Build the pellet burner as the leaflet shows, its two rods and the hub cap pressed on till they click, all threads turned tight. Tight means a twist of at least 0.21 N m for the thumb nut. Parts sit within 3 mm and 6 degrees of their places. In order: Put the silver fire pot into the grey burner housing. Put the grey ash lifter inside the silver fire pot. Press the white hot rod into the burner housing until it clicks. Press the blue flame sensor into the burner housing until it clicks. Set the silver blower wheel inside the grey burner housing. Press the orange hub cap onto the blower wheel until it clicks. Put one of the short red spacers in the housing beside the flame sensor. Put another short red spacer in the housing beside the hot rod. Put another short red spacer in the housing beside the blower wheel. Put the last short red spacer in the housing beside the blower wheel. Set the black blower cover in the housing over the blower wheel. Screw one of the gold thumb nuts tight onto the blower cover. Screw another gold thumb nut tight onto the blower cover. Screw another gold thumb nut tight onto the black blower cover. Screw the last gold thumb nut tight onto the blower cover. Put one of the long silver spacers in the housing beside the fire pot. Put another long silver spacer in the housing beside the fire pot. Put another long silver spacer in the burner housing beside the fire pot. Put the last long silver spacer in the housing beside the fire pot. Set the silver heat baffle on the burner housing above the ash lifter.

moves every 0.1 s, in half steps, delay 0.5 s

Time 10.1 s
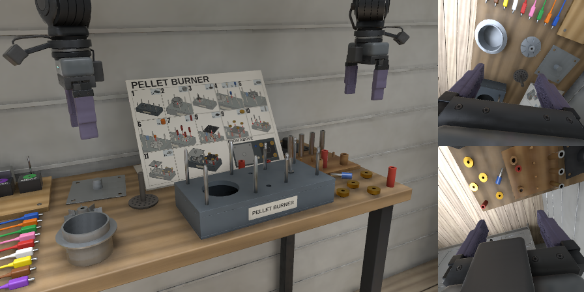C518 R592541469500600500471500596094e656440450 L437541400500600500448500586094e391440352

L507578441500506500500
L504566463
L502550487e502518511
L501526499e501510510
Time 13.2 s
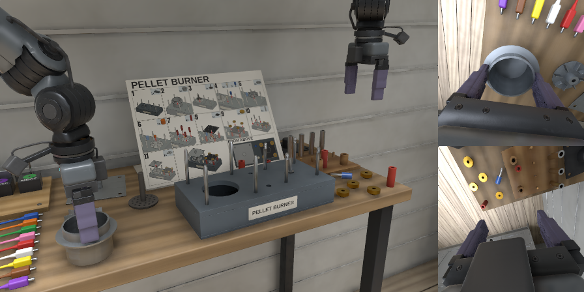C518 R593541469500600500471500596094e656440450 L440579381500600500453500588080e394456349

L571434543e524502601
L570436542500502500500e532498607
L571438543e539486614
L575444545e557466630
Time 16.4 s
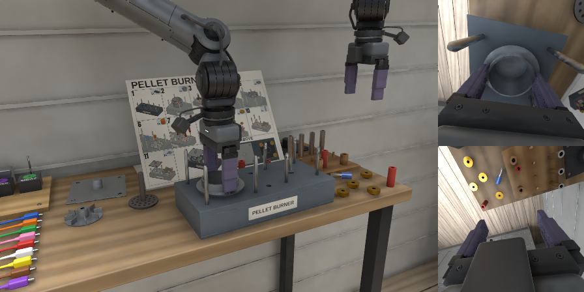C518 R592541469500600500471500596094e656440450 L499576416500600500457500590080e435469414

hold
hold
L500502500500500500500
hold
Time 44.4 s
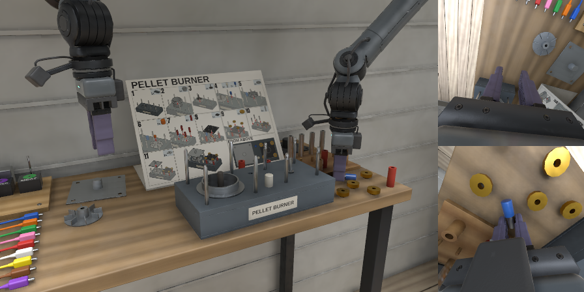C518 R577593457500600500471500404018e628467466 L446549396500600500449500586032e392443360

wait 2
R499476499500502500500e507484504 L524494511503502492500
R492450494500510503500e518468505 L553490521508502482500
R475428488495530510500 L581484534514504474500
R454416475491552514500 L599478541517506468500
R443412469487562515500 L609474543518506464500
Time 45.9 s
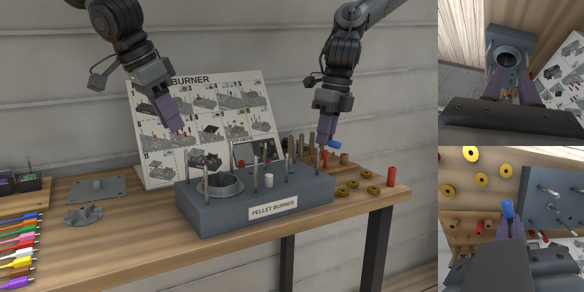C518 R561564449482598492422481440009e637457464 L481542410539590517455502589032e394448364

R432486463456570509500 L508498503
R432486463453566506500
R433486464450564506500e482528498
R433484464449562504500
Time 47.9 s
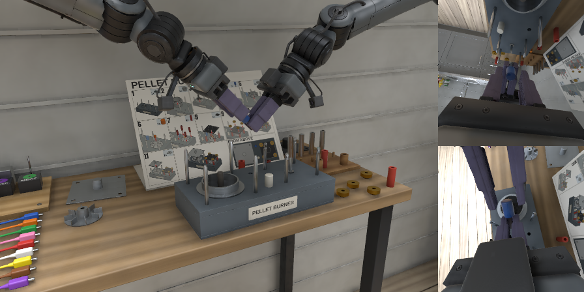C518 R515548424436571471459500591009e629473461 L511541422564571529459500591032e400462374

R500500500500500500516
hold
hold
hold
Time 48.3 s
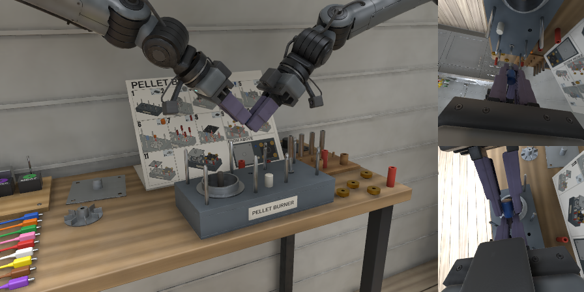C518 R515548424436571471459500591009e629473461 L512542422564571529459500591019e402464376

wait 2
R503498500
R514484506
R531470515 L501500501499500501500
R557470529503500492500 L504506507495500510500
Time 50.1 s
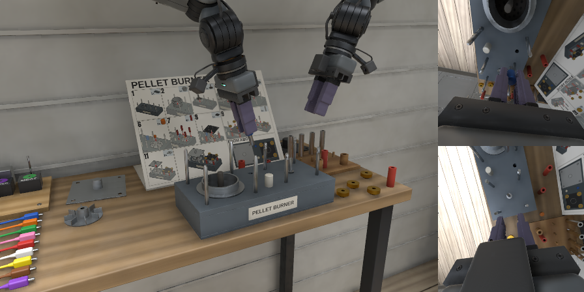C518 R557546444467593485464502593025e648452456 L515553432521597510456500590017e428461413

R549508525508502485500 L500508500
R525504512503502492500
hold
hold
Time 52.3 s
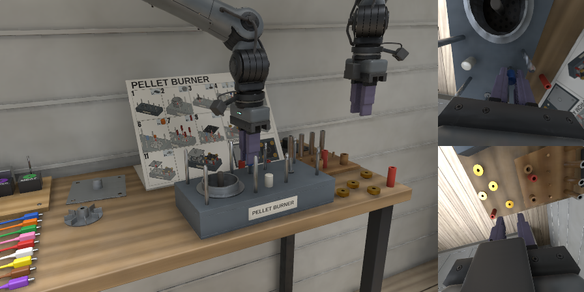C518 R588550459500600500471500596025e653447452 L516571435501600501454500589017e451468422

hold
hold
L499508499
L497498500e498494504
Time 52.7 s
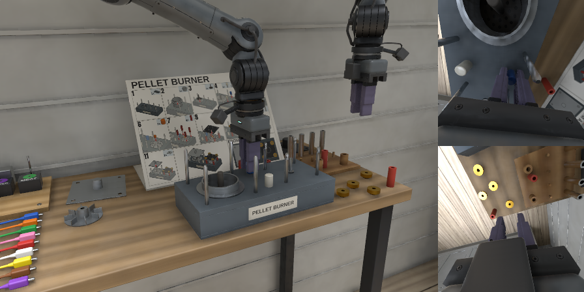C518 R588550459500600500471500596025e653447452 L516576435501600501454500589017e453471421

L497496500e500490506
Le500494503
hold
hold
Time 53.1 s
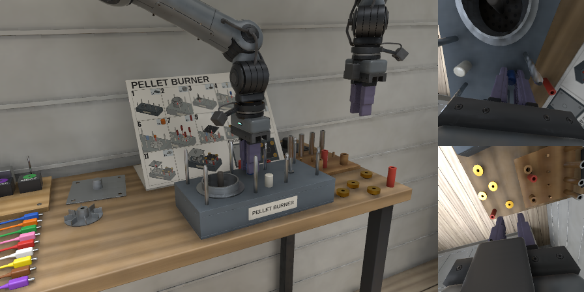C518 R588550459500600500471500596025e653447452 L517577435501600501454500589017e453471421

L497496500501500501515
hold
hold
hold
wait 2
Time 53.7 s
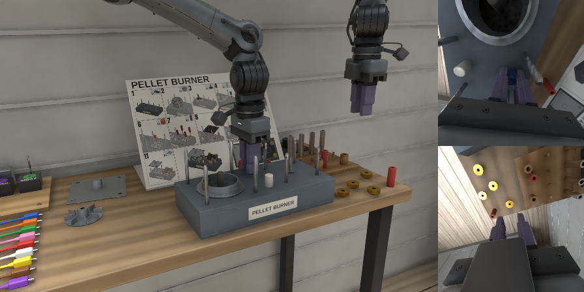C518 R588550459500600500471500596025e653447452 L517577435501600501454500589017e453471421

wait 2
L500498500
hold
L500496500
L500476500
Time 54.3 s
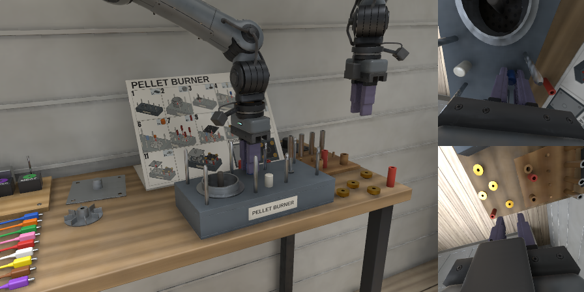C518 R588550459500600500471500596025e653447452 L516577435501600501454499589023e453471421

L500454500
L493430498
L482414495499500499504
L459418492
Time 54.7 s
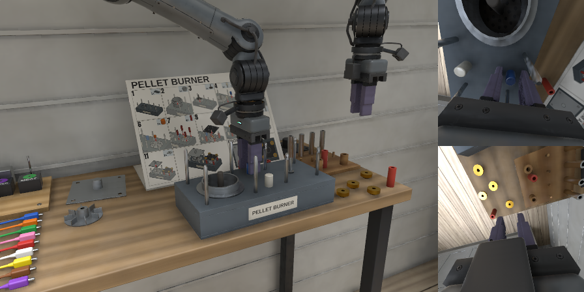C518 R588550459500600500471500596025e653447452 L516576435500600501454499589032e453470421

L435432487499500501500e439434497
L416458481e432428490
L404482477e420454468
L400496476e412476451
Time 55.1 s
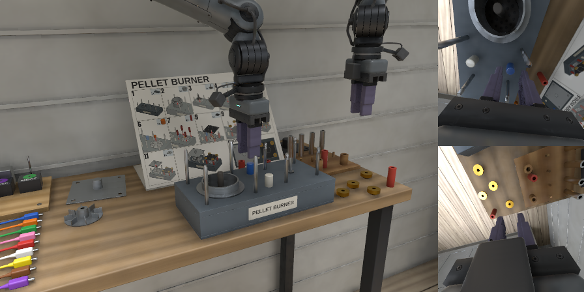C518 R588550459500600500471500596025e653447452 L515564435501600502454499589032e450466423

L400500476e413490437
L399502477e416494428
L399506477
L400514476
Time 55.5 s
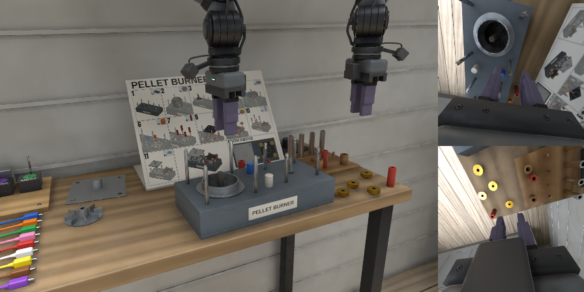C518 R588550459500600500471500596025e653447452 L503552432500600501454499589036e437452422

L404522477
L404530477499500501500
L406536479e460494434
L406538479e468496437
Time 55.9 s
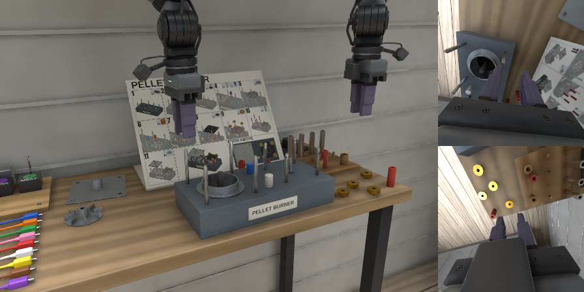C518 R588550459500600500471500596025e653447452 L478552426500600501454499589036e417449408

L406538479e471496437
L407538477
L409540479
L416546481
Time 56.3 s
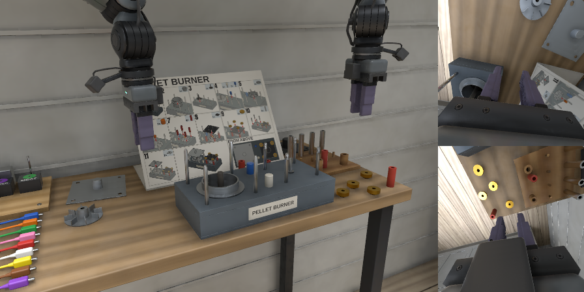C518 R588550459500600500471500596025e653447452 L456557421500600500454500589036e404448391

L430548484
L459548492
L487542498
L501526501
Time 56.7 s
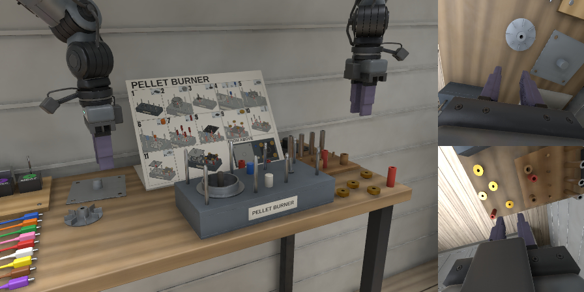C518 R588550459500600500471500596025e653447452 L435566417500600500454500589036e397447377

hold
hold
hold
L501514499e504520496
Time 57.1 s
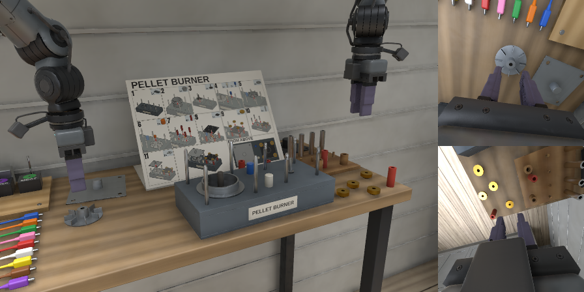C518 R588550459500600500471500596025e653447452 L423575414500600500454500589036e396450371

L501530499e507532493
L501538499
L500538503
L499534501
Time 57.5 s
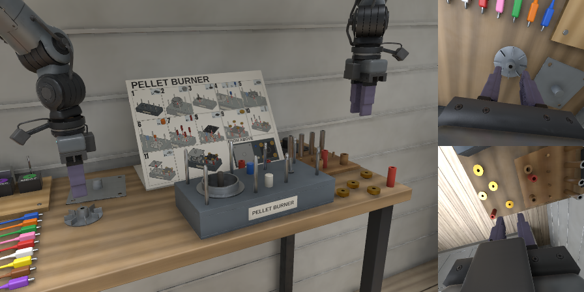C518 R588550459500600500471500596025e653447452 L423579414500600500454500589036e397452372

L500524500
L501512499
L500504500
hold
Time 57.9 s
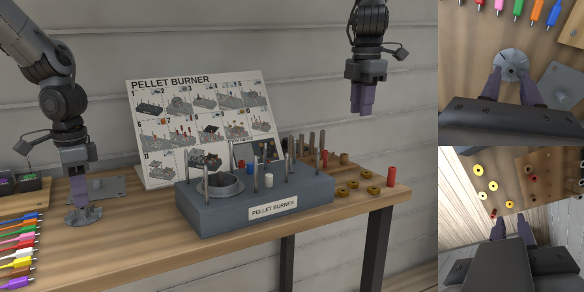C518 R588550459500600500471500596025e653447452 L423585414500600500454500589036e398457372

L500500500500500500476
hold
hold
hold
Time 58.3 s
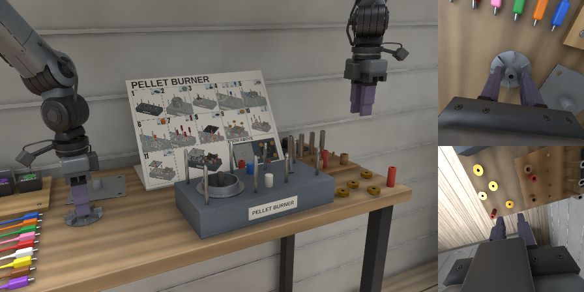C518 R588550459500600500471500596025e653447452 L423590414500600500454500589036e400461373

hold
hold
hold
hold
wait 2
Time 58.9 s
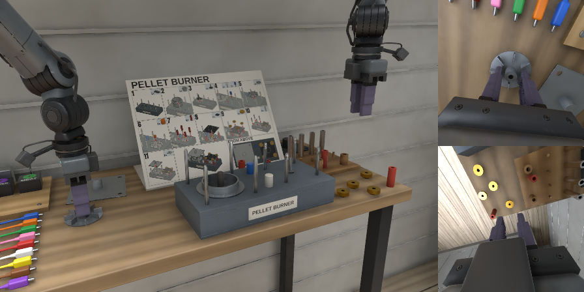C518 R588550459500600500471500596025e653447452 L423590414500600500454500589026e400461373

L500476500
L504450502
L522432506
L549426509
L569424512e498472518
L576426514
L577428515
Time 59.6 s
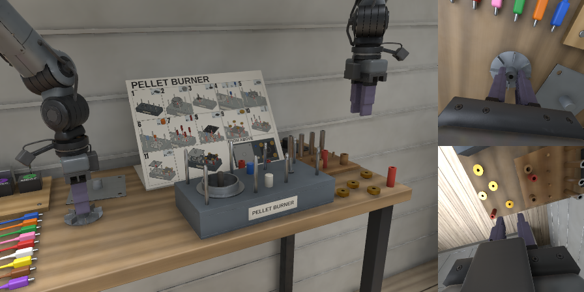C518 R588550459500600500471500596025e653447452 L424588414500600500454500589021e399460373

L580430515
L582430517
L582432517e524482563
L587444517e535482577
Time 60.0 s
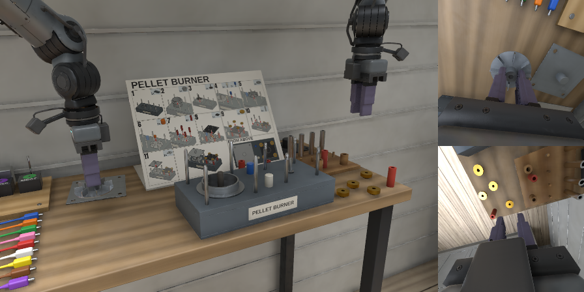C518 R588550459500600500471500596025e653447452 L433572415500600501454499589021e397453372

L594456518e546494583
L603472519
L606488519e572502594
L606496519e585494596
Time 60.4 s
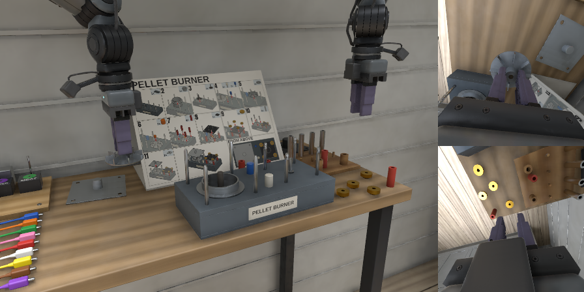C518 R588550459500600500471500596025e653447452 L451556419500600501454499589021e399449381

L605498521e589498586
L607500520e598490581
L608500519e603492571
L604500520e600498557
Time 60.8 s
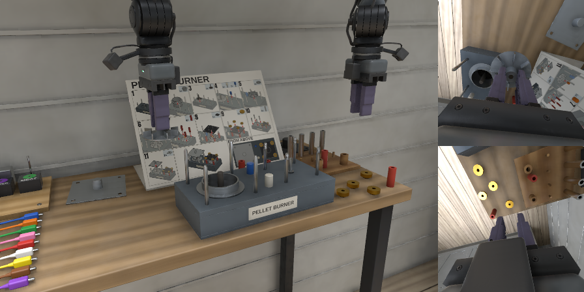C518 R588550459500600500471500596025e653447452 L471546423500600500454499589021e409448398

L606500519e607492550
L607502520e608492541
L607506520e604508529
L603516519e601522517
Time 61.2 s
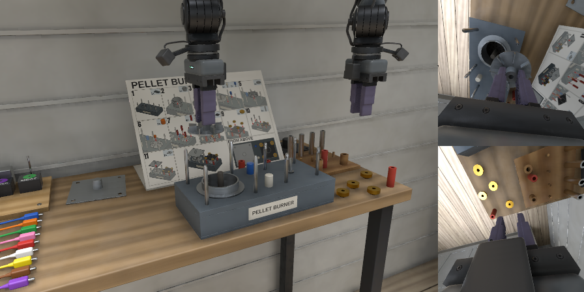C518 R588550459500600500471500596025e653447452 L495545427500600500454500589021e429447418

L597528518
L569550512e568546496
L537568507
L513564502
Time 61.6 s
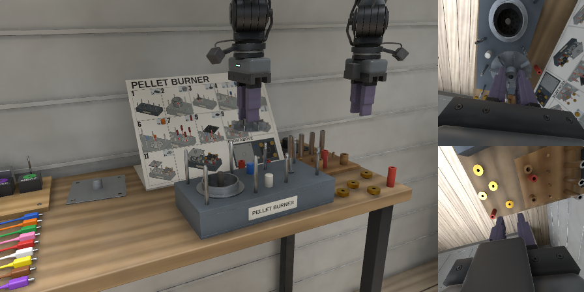C518 R588550459500600500471500596025e653447452 L518546431499600500454500589021e453445430

L501548501e507540487
L499526501
hold
hold
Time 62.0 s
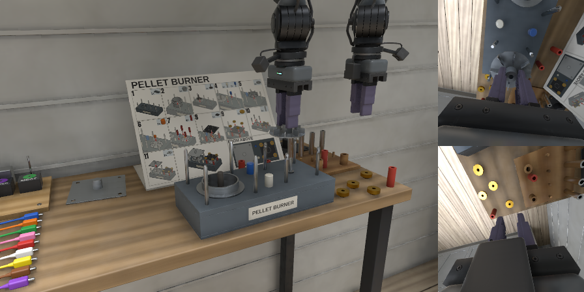C518 R588550459500600500471500596025e653447452 L539552435500600500454500589021e473452432

hold
L500502500
L500506500
L500510500
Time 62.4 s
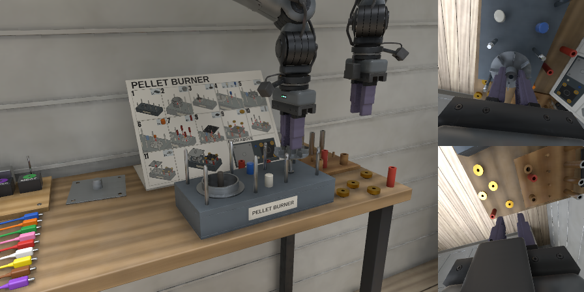C518 R588550459500600500471500596025e653447452 L540563435500600500454500589021e475461429

L500510500
L500510500
L500512500e500516494
L500510500e499518493
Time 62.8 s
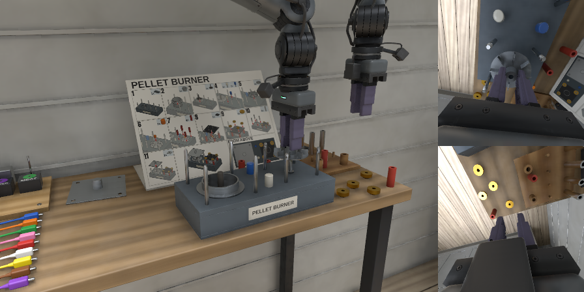C518 R588550459500600500471500596025e653447452 L540564435500600500454500589021e475461429

L500506500
hold
hold
hold
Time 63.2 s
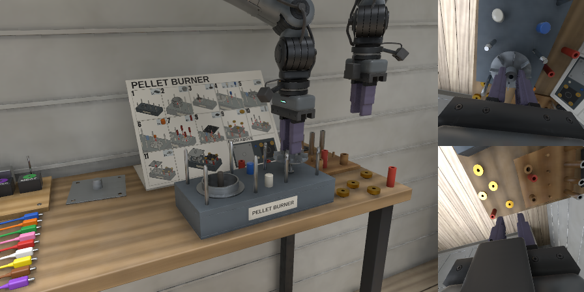C518 R588550459500600500471500596025e653447452 L540566436500600500454500589021e476462429

L499516501e499520493
L499532501e499538484
L500532500e502532484
L500524500500500500515
hold
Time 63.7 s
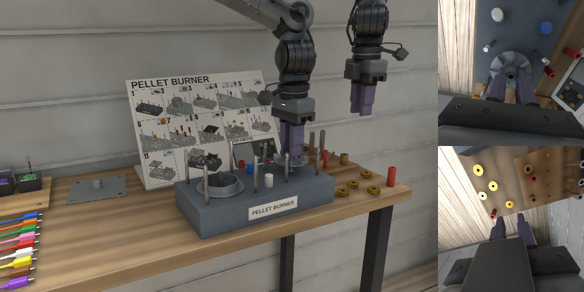C518 R588550459500600500471500596025e653447452 L540567435500600500454500589021e476464428

L500504500
hold
hold
hold
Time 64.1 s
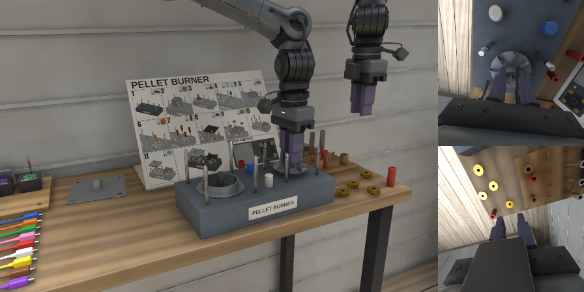C518 R588550459500600500471500596025e653447452 L540572435500600500454500589021e476470425

hold
hold
R483512505500500500505 L499476499
R464524509e465522533 L493452498
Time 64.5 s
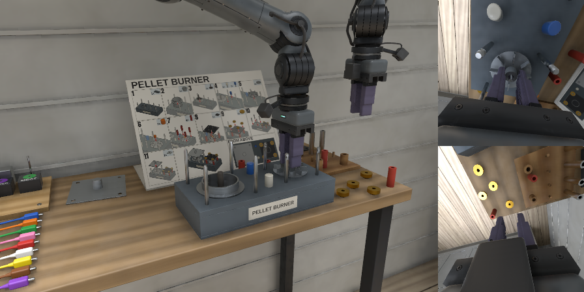C518 R588550459500600500471500596025e653447452 L540574436500600500454500589031e476471425

R442536514 L473434492
R430546519 L455428482
R422552519 L432444471500498500500e428454511
R420552517 L416466464e421448506
R420552517 L406480459499498501500e413464492
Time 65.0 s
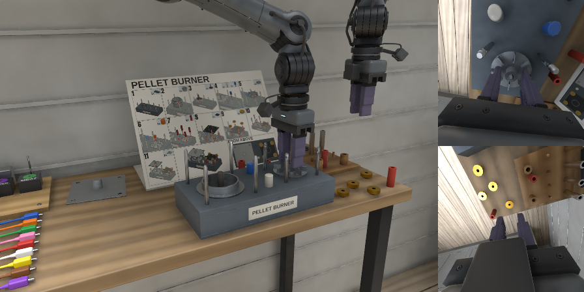C518 R588550459500600500471500596025e652448453 L540574435500600500454500589036e475470425

R422554519 L404490459e406480479
R427556519 L404494459499498499500e408486469
R440556515 L405494458e408482463
R464550509 L405492458499498501500
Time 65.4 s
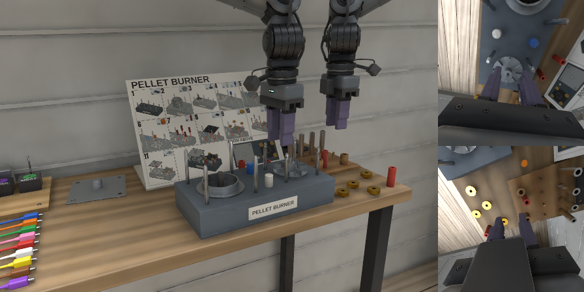C518 R572561463500600500471500596030e638457463 L531558432500600501453499588036e463462428

R489540502 L406492459499498501500e405492443
R500522500 L408494461500498500500
L405494458
L404492459
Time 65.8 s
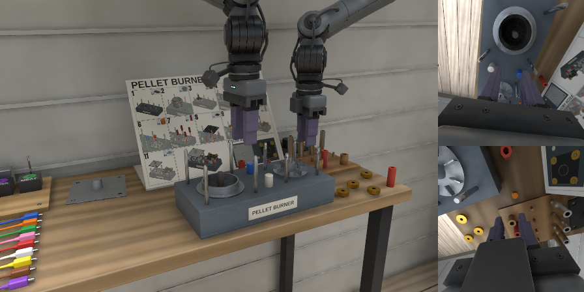C518 R555573467500600500471500596030e620468469 L510555423500600500452500588036e443456424

L405492460500498500500
L405494460
L406494459500498500500e431466392
L408492461e444472382
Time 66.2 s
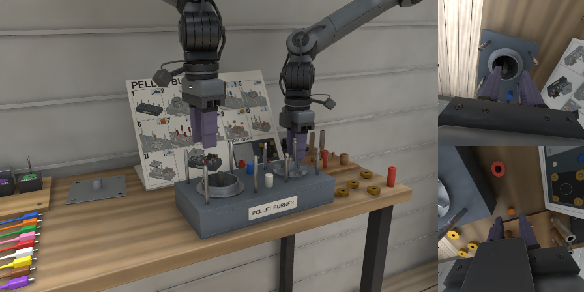C518 R551581468500600500471500596030e614473469 L492553415500600500451500587036e422453412

L413492463500498500500e456488371
L432496471e472500389
L453498479
L476498489
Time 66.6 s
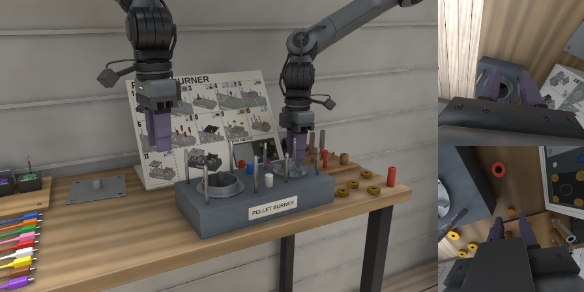C518 R550582468500600500471500596030e614473469 L470552406500600500450500587036e403448391

hold
hold
hold
R499514501
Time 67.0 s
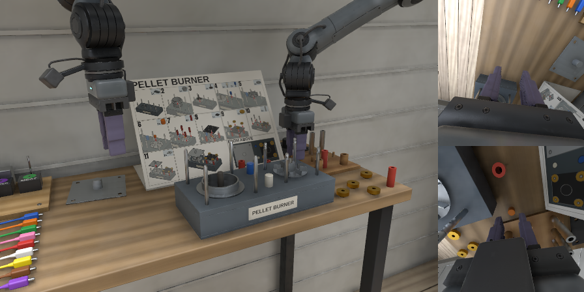C518 R550582468500600500471500596030e614473469 L449550397500600500449500586036e393444364

R500530503
R500540500
R500540500
R500534500
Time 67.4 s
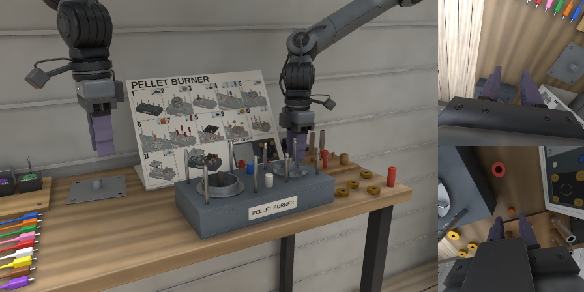C518 R550582468500600500471500596030e614473469 L446550395500600500449500586036e392443360

R501524501
R500512500
R499504499
R500500500
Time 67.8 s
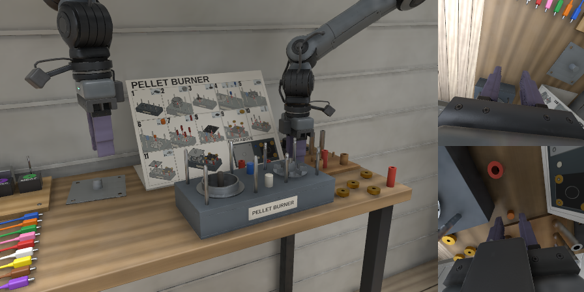C518 R550587469500600500471500596030e612475468 L446550395500600500449500586036e392443360

R501500501501500499478
hold
hold
R500500500
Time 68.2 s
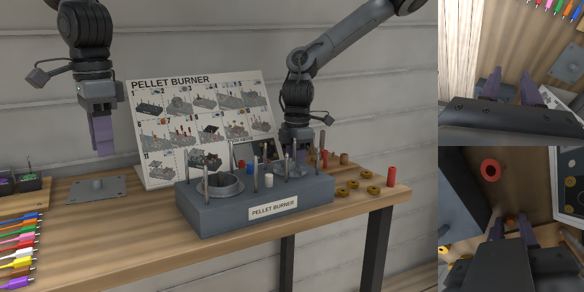C518 R551593469500600500471500596030e610478467 L446550395500600500449500586036e392443360

hold
hold
hold
hold
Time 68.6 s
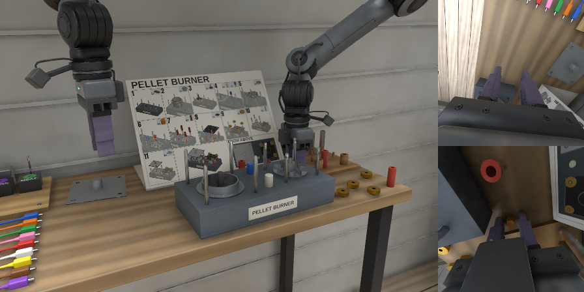C518 R550593469501600500471500596030e610478467 L446550395500600500449500586036e392443360

R500476500
R500450500
R500428500e519462518
R499416493
R493406481
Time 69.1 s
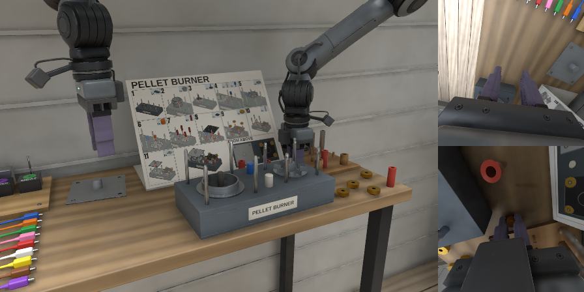C518 R550593469501600500471500596015e610478467 L446550395500600500449500586036e392443360

R491404467
R486410453499498499500
R481422439e480470522
R473454419e452470531
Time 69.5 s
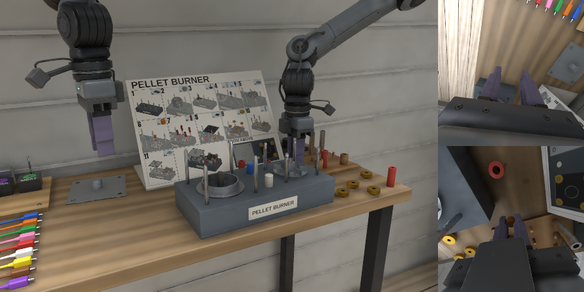C518 R550583469500600501471499596015e613473469 L447550395500600500449500586036e392443360

R470488404499498501500e427480528
R470518402e419504516
R476534416e429530498
R486544447499500499500
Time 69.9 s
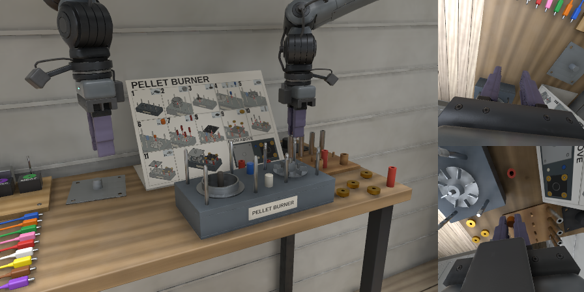C518 R548562462500600501470500595015e616466472 L447550395500600500449500586036e392443360

R494544479
R499526496
R500508500
hold
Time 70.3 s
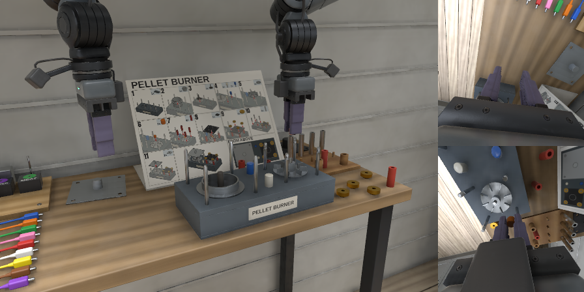C518 R542558443500600500469500595015e602463477 L446550395500600500449500586036e392444360

hold
hold
R501504501
R501508501
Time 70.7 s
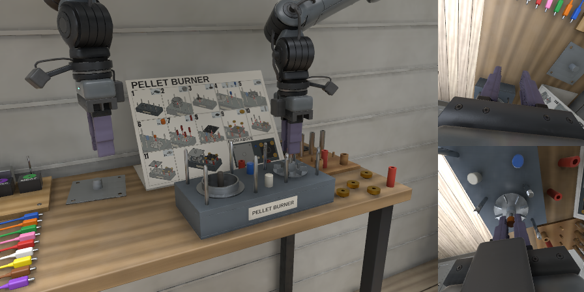C518 R540566435501600500469500595015e596469475 L447550395500600500449500586036e392444360

R503510500
R501512499
R500512500
R500512500
R500508500
